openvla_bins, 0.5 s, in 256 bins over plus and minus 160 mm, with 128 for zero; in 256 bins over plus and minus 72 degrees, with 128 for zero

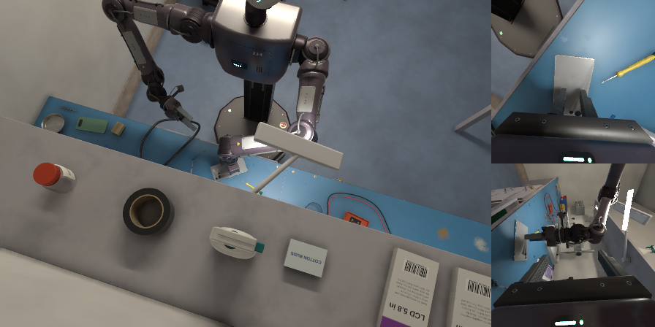R -227 -170 1334, 76 63 -19, 0 -29 -96, 96. L -66 15 1474, 0 29 96, 36 89 -27, 26. Base. Camera 1459, 0 -28 -96

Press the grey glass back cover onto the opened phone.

128 128 128 128 128 128 223 200 113 97 128 121 109 204 128 128 128
